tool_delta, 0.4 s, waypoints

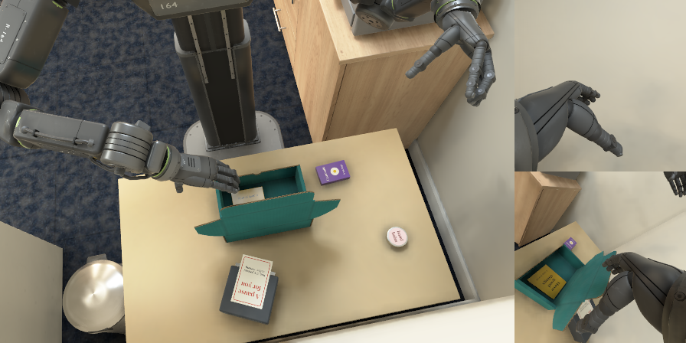R -125 734 286, 6 99 -15, 98 -3 17, 81, tips 13 -16 100, 18 95 101, 4 95 102, -10 95 99, -24 93 82. L 255 495 351, -56 39 -73, -60 41 68, 81, tips 13 10 103, 18 -89 104, 3 -89 105, -11 -90 102, -24 -88 86. Base. Camera 1051, -3 92 39, 100 3 0

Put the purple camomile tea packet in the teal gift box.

R498506501501500500500t500499499i500500501m500500500l500500500 L493496498500500499500 B500500500
